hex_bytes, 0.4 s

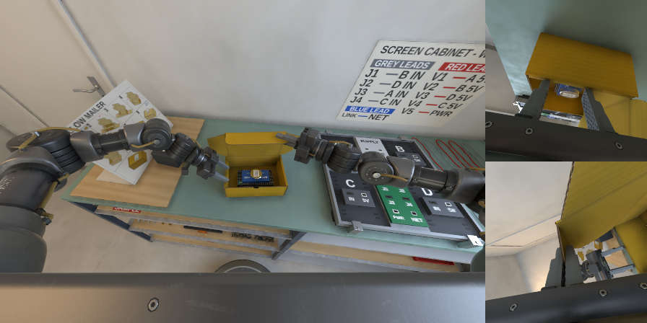R 131 400 423, -83 10 55, 0 98 -18, 2. L -70 548 369, 65 76 2, -2 0 100, 50. Base. Head 0 52. Camera 648, 0 79 62, 100 0 0

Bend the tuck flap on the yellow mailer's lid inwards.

8137CC807746806907FFF8008008008008008008B4800800800800800
